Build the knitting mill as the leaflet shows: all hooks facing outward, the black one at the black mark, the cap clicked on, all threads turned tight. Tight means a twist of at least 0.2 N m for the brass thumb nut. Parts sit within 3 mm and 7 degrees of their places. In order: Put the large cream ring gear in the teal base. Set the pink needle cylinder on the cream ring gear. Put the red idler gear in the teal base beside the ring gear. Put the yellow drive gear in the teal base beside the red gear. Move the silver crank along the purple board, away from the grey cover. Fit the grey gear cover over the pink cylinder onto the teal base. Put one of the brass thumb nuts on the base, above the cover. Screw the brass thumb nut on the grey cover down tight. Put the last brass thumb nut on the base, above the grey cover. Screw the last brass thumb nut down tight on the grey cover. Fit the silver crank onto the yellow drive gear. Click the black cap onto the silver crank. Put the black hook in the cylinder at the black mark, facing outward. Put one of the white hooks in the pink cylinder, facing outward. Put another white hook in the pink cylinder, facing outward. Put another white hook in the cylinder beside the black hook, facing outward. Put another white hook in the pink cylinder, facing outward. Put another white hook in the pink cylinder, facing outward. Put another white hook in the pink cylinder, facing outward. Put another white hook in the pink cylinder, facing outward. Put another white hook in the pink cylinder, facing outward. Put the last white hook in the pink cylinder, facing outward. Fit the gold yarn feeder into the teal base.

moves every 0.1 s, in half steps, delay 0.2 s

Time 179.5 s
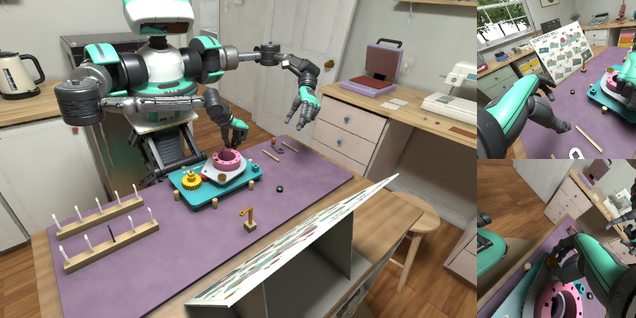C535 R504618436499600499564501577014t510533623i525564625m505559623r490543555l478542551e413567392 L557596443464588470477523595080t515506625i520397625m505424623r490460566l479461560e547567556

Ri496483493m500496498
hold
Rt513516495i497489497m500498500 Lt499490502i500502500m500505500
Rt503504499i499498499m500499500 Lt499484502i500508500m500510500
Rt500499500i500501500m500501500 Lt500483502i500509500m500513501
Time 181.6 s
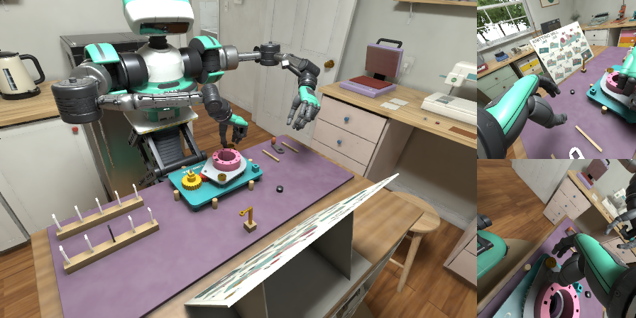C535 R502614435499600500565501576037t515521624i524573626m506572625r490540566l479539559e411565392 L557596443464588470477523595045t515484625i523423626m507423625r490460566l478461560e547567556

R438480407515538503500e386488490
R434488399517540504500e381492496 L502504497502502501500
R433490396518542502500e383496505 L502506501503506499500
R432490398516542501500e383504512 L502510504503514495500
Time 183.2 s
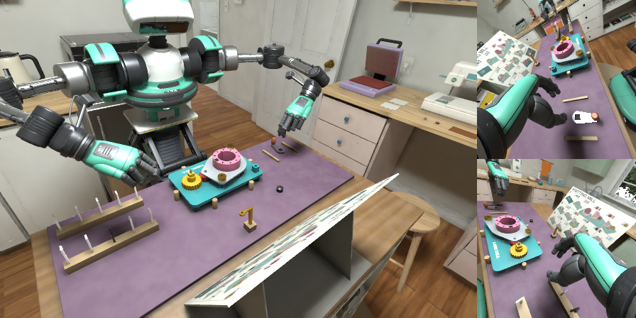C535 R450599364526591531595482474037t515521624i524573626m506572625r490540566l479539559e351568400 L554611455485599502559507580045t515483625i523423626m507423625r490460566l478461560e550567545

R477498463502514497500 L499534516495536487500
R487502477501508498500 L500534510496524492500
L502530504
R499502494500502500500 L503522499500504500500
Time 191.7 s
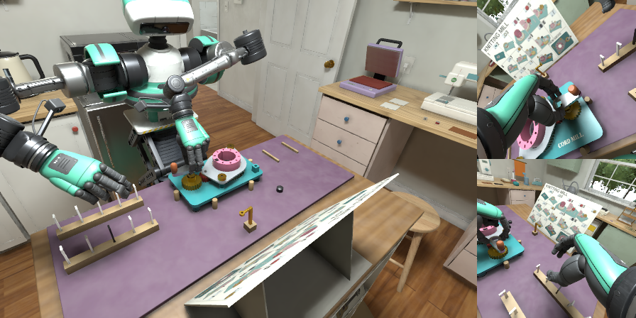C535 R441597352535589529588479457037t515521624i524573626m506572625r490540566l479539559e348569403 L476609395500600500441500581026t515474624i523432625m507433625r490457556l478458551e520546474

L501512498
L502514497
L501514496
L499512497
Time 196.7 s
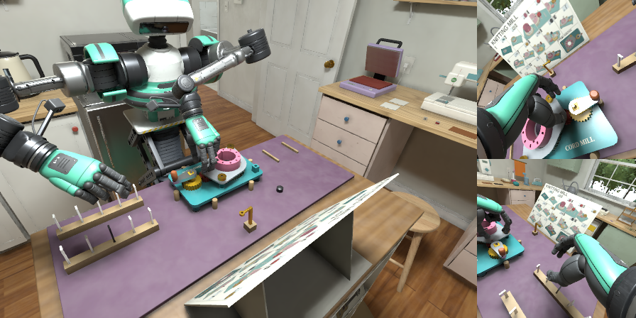C535 R441597352535589529588479457037t515521624i524573626m506572625r490540566l479539559e348568403 L486609396499600497436502577040t515481624i524425626m506425625r490460566l479461559e524546478

L614496508e547488566
L612504506
L609526507
L606542505501502498500
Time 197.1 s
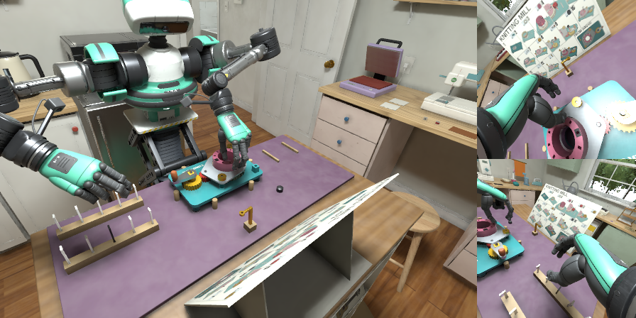C535 R441597352535589529588479457037t515521624i524573626m506572625r490540566l479539559e347568403 L508607399499600498437501578041t515481624i524425626m506425625r490460566l479461559e534546488

L603556505e532516549
L601556504e528514548
L594554504502500501500e524512543
L585550503
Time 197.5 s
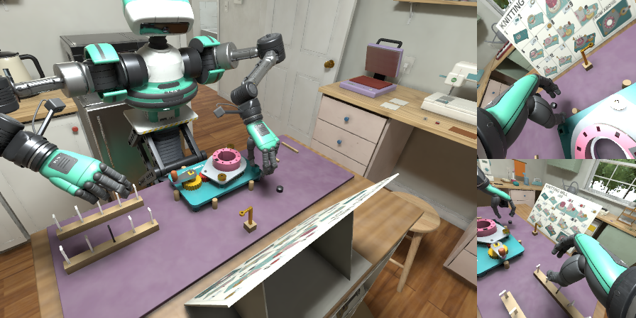C535 R441597352535589529588479457037t515521624i524573626m506572625r490540566l479539559e348568403 L529615401500600499438501578041t515481624i524425626m506425625r490460566l479461559e541551496

L565548501
L546544500501500498500
L524534497
L511526495
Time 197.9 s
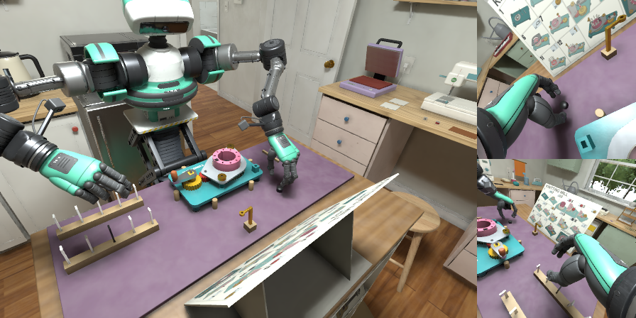C535 R441597352535589529588479457037t515521624i524573626m506572625r490540566l479539559e348568403 L544624402500600500438500578041t515481624i524425626m506425625r490460566l479461559e544556500

hold
L502506497
hold
hold
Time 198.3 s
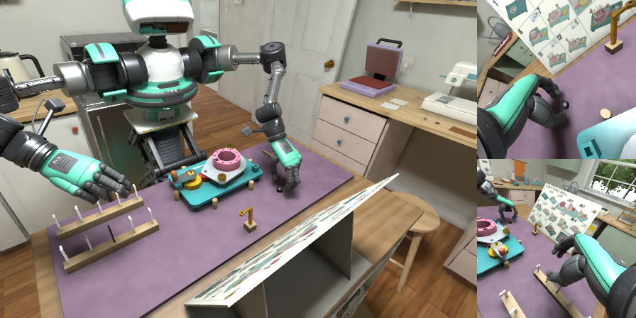C535 R441597352535589529588479457037t515521624i524573626m506572625r490540566l479539559e348568403 L546628402500600500438500578041t515481624i524425626m506425625r490460566l479461559e544559499

hold
hold
hold
L503504495
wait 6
L503510495t500499500i500501500
L502518494499502502500t500493499i500504499m500503499r500500499
L502526494t500498500i500503500m500502500r500499500
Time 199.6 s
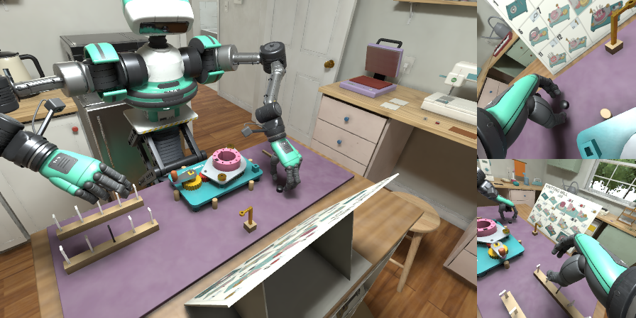C535 R441597352535589529588479457037t515521624i524573626m506572625r490540566l479539559e348568403 L546628402500600500438500578041t515481624i524425626m506425625r490460566l479461559e544559499

L502526494t500496500
L502522494t501490498i500505499m500505499r500499498l500499498
L503516495t500499500i500501500m500501500r499500500l500500501
Lt500493499i500505499m500504499r500500499l500500499
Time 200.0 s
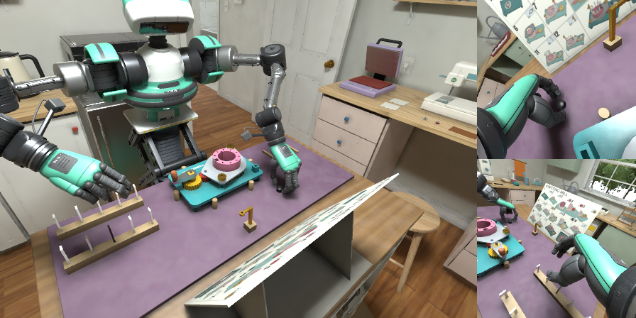C535 R441597352535589529588479457037t515521624i524573626m506572625r490540566l479539559e348568403 L545632402500600499439501579034t515477624i524428625m506427625r490459566l479461559e545561499

Lt499506501i500498501m500499501r500500501l500500501
L502504497r500500501l500500501
hold
hold
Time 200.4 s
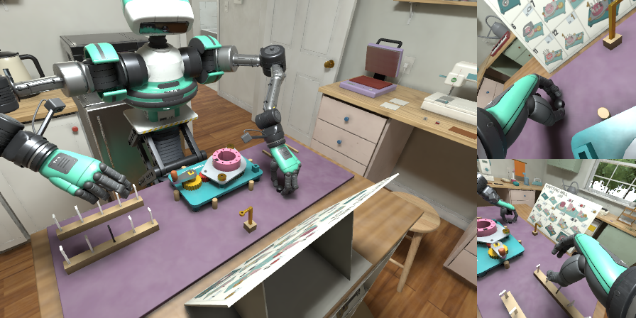C535 R441597352535589529588479457037t515521624i524573626m506572625r490540566l479539559e348568403 L546633401500600499438501579028t515473624i524431625m506430625r490459565l479461559e544562498

Lt500495501i500506500m500505500
Lt500489501i500512500m500511500
Lt500488500i500512500m500512500
Lt501495499i500503499m500503499
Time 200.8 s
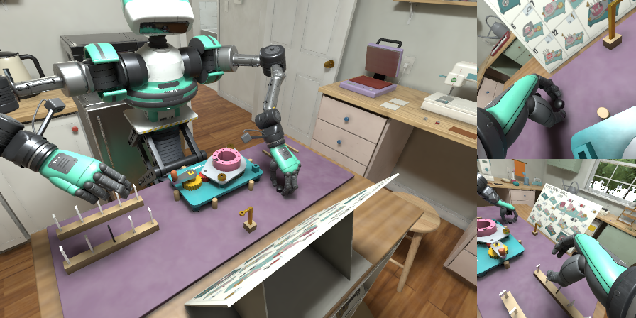C535 R441597352535589529588479457037t515521624i524573626m506572625r490540566l479539559e348568403 L545633402500600499438501579029t515475625i524432626m506431625r490460566l478461560e544562499

Lt501487495i499507497m499506497r500500498l500500498
Lt503476491i498511496m499510495r500500497l501500497
Lt503472489i498514495m499513494
Lt501482494i498510497m500510496r500500497l501499497
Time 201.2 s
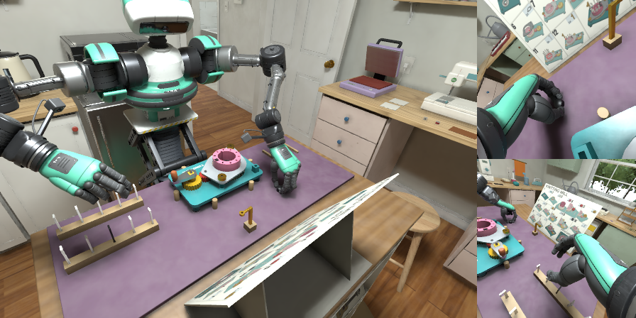C535 R441597352535589529588479457037t515521624i524573626m506572625r490540566l479539559e348568403 L545633402500600499438501579014t515468624i524439625m506438625r490460565l478461559e544562499

Lt501483494r500500497
L503504495l501500498
Lr500500497l500500498
hold
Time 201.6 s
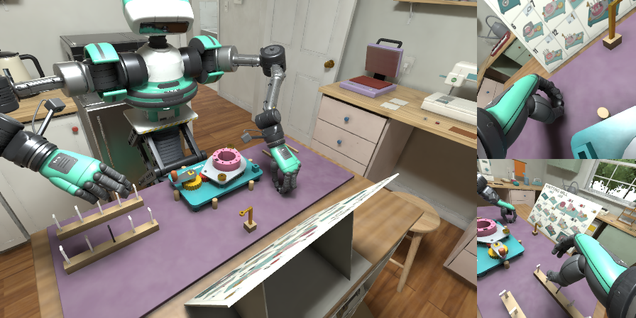C535 R441597352535589529588479457037t515521624i524573626m506572625r490540566l479539559e348568403 L545633402500600499438501579013t515467624i523440625m506438625r490460561l479460555e544562499

Lm499509496r500499497l500500498
L502502497
L502492497r500499498l500499498
L498480496
L480470494e504466519
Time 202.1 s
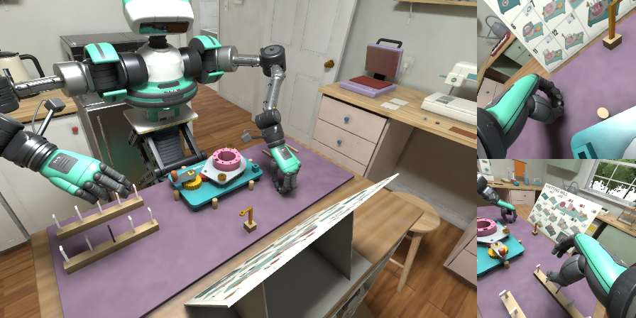C535 R441597352535589529588479457037t515521624i524573626m506572625r490540566l479539559e348568403 L545633401500600499438501579013t515467624i523440625m506438625r490459558l479460553e544562498

L458464493r500499499l500499499e499462512
L436456490e494454505
L422450490
L409446488t501483494r499499499
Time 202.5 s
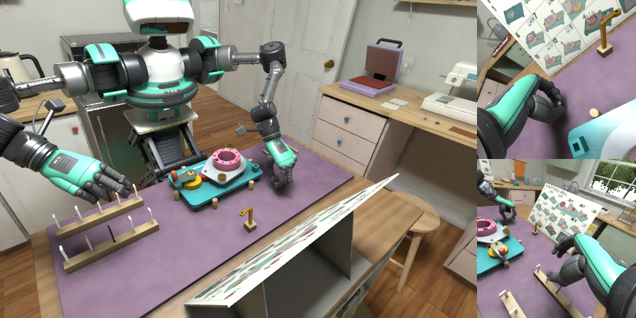C535 R441597352535589529588479457037t515521624i524573626m506572625r490540566l479539559e348568403 L540626401500600499438501579013t515467624i523440625m506438625r490458557l478459551e544558498

L404442488t501481493m500510496
L403442487t501479492i498511496m500511495
L401448488t502476491i498513496m500512495e469448479
L395462486t502475490i498513495m500513494
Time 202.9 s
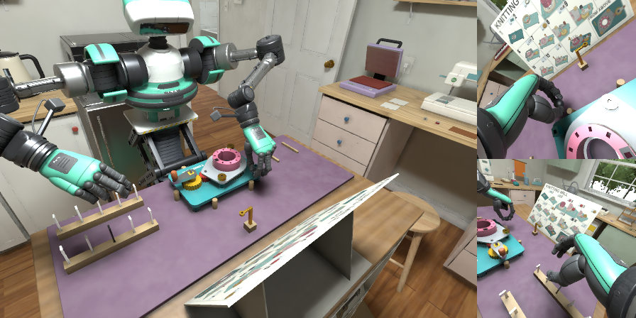C535 R441597352535589529588479457037t515521624i524573626m506572625r490540566l479539559e348569403 L521614399500600499438501579013t515467624i523440625m506438625r490457556l478458551e540552494

L390476487t502478492i499512496m500512495
L385492487t502476490i498512495
L386494485t502479492i498510496m499511495e446472455
L398498486t503476490i498511495m499513494e447472461
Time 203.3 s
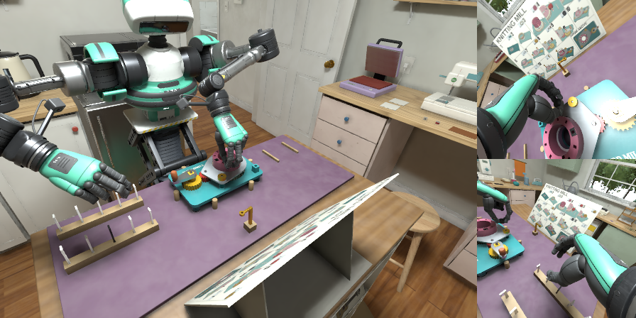C535 R441597352535589529588479457037t515521624i524573626m506572625r490540566l479539559e348568403 L500607397500600499438501579012t514467624i524441625m507438625r490457556l478458551e533546487

L415500490t504475490i498512495
L438504491
L458516493m499514494
L480520494
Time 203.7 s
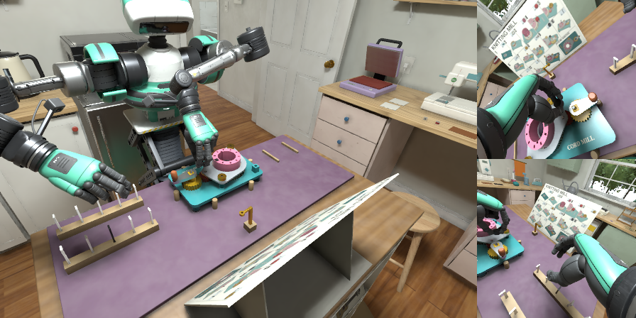C535 R441597352535589529588479457037t515521624i524573626m506572625r490540566l479539559e348568403 L480606395500600499438501579012t514466624i524441625m506438625r490457556l478458551e523544477

L493520495
hold
L501508498
hold
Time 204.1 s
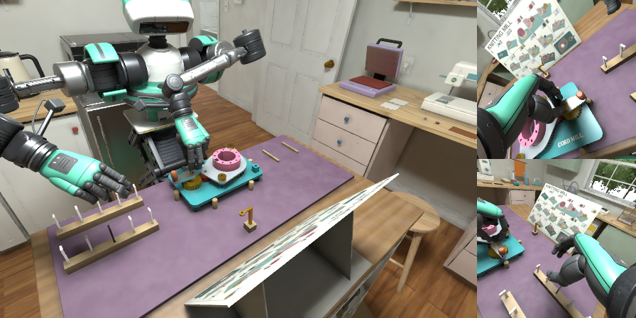C535 R441597352535589529588479457037t515521624i524573626m506572625r490540566l479539559e348568403 L476609395500600499438500579012t514467624i524441625m506438625r490457556l478458551e519545474

hold
L501504496
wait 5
L499502497
hold
hold
hold
hold
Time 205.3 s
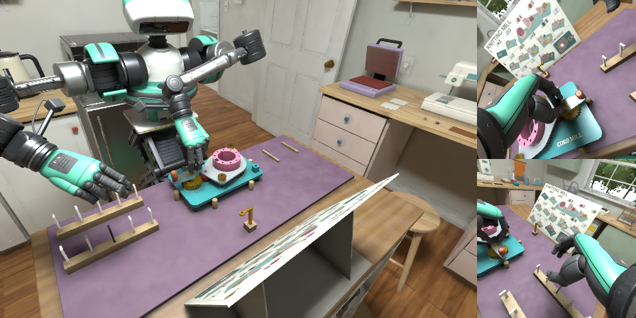C535 R441597352535589529588479457037t515521624i524573626m506572625r490540566l479539559e348568403 L476609395500600499439500579012t514467624i524441625m505438625r490457556l478458551e520546474

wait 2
L499504497498500496500
L497506498497500493500
L497506498497500491500
L497506498498500489500
L498506499
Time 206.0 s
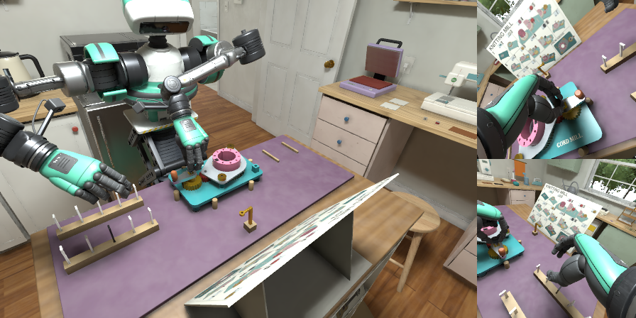C535 R441597352535589529588479457037t515521624i524573626m506572625r490540566l479539559e348568403 L475610395503600498439503579012t514467624i524441625m505438625r490457556l478458551e519545473

L499508497
L502508497t505475490m500514493
L499508497
L499508497
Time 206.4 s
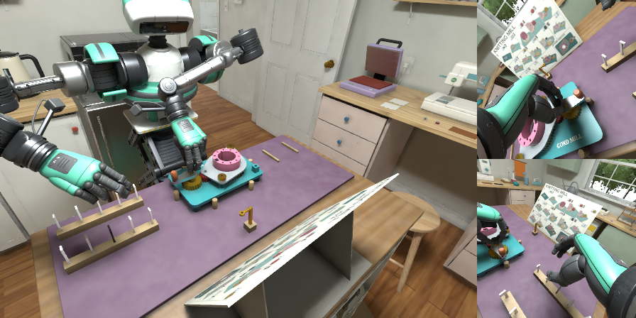C535 R441597352535589529588479457037t515521624i524573626m506572625r490540566l479539559e348568403 L475610395507600497439507579012t514467624i524441625m505438625r490457556l478458551e517545472

L499510497
hold
hold
hold
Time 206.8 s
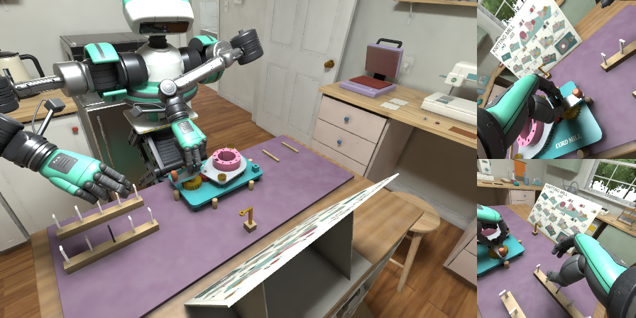C535 R441597352535589529588479457037t515521624i524573626m506572625r490540566l479539559e348568403 L475611395507600497439507579012t515467624i524441625m506439624r490457556l478458551e517545472

L502506497
L502510497
L499512497
L499512497
L501510496e497484505
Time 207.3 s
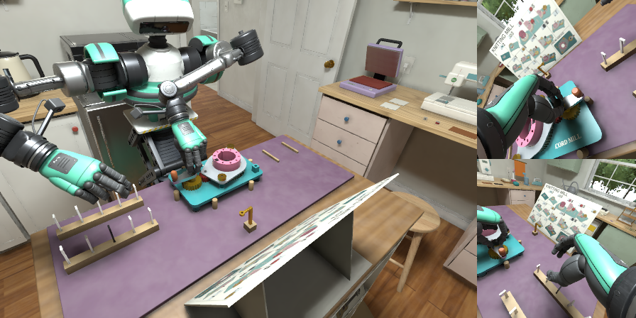C535 R441597352535589529588479457037t515521624i524573626m506572625r490540566l479539559e348568403 L475612395507600497439507579012t515467624i524441625m506439624r490457556l478458551e517546472

L502510497e495484504
L502512497e495484504
L502516497
L502518497
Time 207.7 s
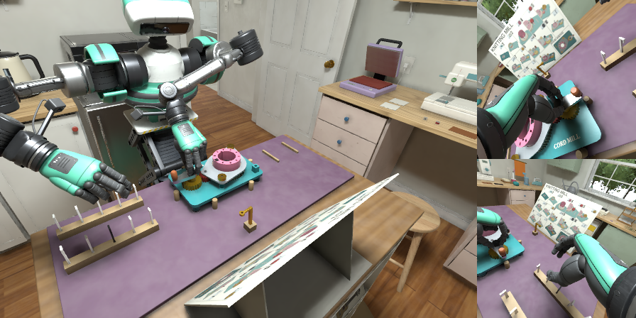C535 R441597352535589529588479457037t515521624i524573626m506572625r490540566l479539559e348569403 L475613395507600497439507579012t515467624i524441625m506439624r490457556l478458551e517546472

L502520497
hold
hold
L501512496
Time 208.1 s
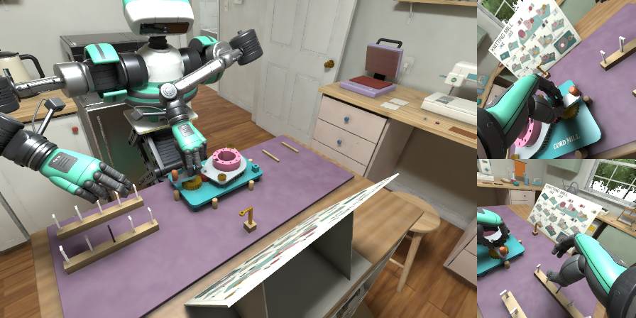C535 R441597352535589529588479457037t515521624i524573626m506572625r490540566l479539559e348569403 L475614395507600496439507579012t515467624i524441624m506439624r490457556l478458551e517546472

L502506497
L502502497
L502500497
L499498497
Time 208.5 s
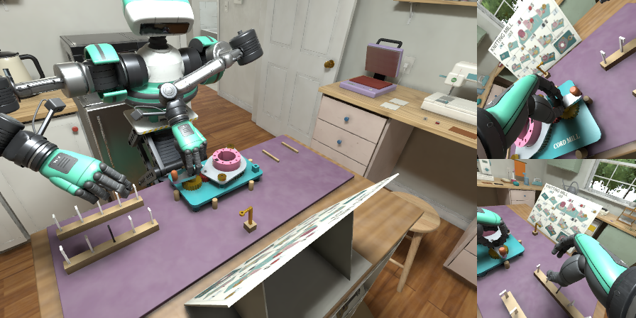C535 R441597352535589529588479457037t515521624i524573626m506572625r490540566l479539559e348569403 L475613395507600497439507579012t515467624i524441625m506439624r490457556l478458551e517546472

L499496497t501482494i498509497m500509496
Lm500510496
Lt502479492i498511496m500511495
Lt503476490i498512495m499513494
Lt503474489i498513495
Lt503475490i497513495
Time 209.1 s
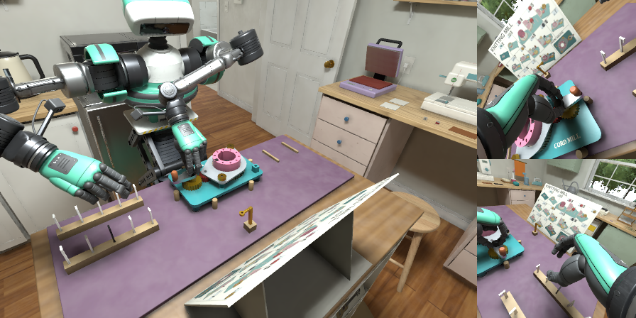C535 R441597352535589529588479457037t515521624i524573626m506572625r490540566l479539559e348569403 L475613395507600497439506579012t515467624i524441625m506438625r490457556l478458551e517546472

Rt500499500i500502500 Lm499514493
Rt500492501i498510501m499491495
Rt500481501i496522501m499475477
Rt500472500i495528499m499474462
Rt500474498i494523497m499482458
Ri497512497m500494473
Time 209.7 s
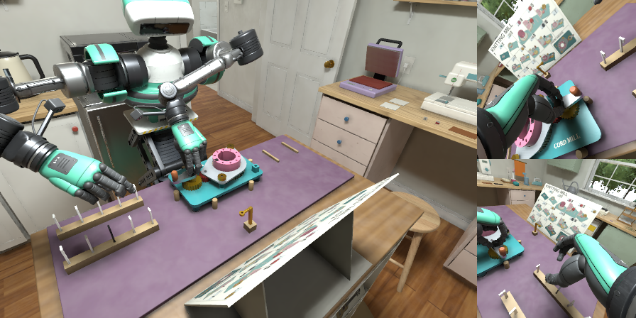C535 R441597352535589529588479457048t515509626i522588627m506555612r490540566l479539559e348569403 L475613395507600497439507579012t515467624i523441625m506438625r490457556l478458551e517546472

Ri496504498m501498490
Rm501500495
hold
Rt500503501i499499500 Lt503476491i498512496m500513494
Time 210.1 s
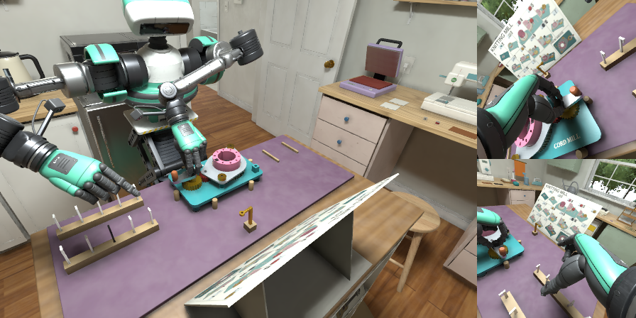C535 R441597352535589529588479457070t515488623i517604625m506543578r490540566l479539559e348569403 L475613395507600497439507579012t515467624i523441625m506438625r490457556l478458551e517546472

Rt500511501i500495500 Lt501488496i499506498m500506497
Rt500516501i500490500 Lt500501500i500500499m499500500
Rt500514500i500492499 Li500499500m499499500
Rt500512500 Lt500501500i500498500m500498500
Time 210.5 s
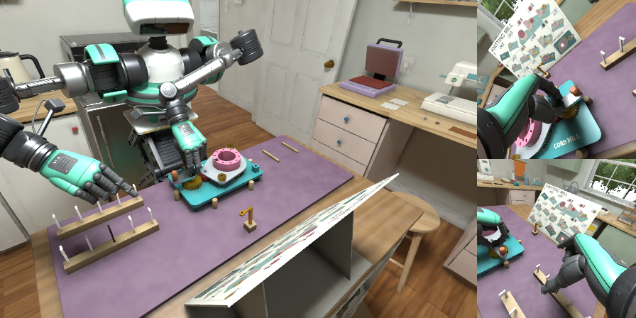C535 R441597352535589529588479457061t515494624i515596627m506544574r490540566l479539559e348569403 L475613395507600497439507579013t514468624i523440625m507438625r490457556l478458551e517546472

Rt500512500i500494499 Lt500501500i500498500m500498500
Rt500514500i500489500 Lt500502500i500497500m500497500
Rt500512500i500487500 L502504497t501507500i500492500m500494500r500502503l500501501
Rt500510500i500488500 Li500493500r500502506l501502505
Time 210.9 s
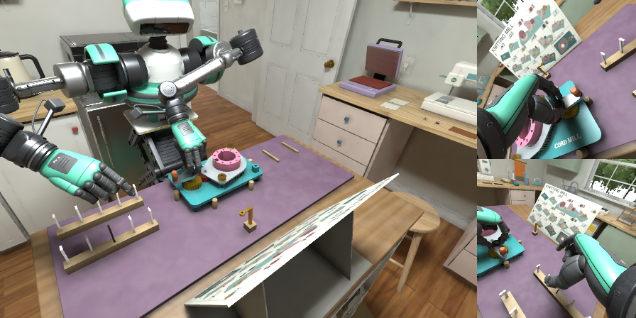C535 R441597352535589529588479457040t515511624i515587625m506544574r490540566l479539559e348569403 L475612395507600497439507579019t514470624i523437625m506435625r490457556l478458551e517545472

Rt500508500i500488500 Lt501504500m500497500r500501505l500501504
Rt500508500i500488500 Li500499500r500500503l501501503
Rt500509500i500488500 Lr500500502l501502503
Rt500510500i500490500 Lr500500502l501501503
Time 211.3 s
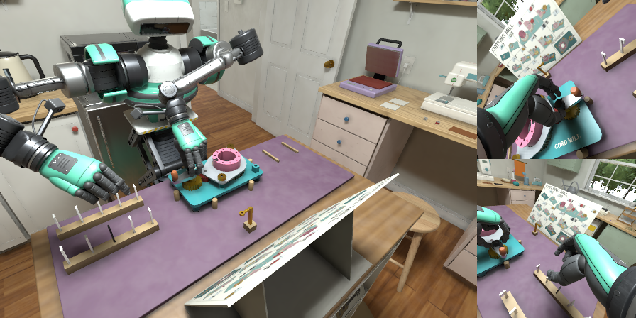C535 R441597352535589529588479457020t515523624i515572625m506544574r490540566l479539559e348569403 L475612395507600497439507579031t515476624i523430625m506430625r490459561l478460555e517545472

Rt500503499i500495499m500500499 Lr500500502
Rt501513496i502487496m500500497r500500498l500501498 Lr500500502
Rt500502500i500499500m500499500r500500501l500500501 Lr500500502l500500502
Rt501506499i501494499m500499500r500500499l501500500
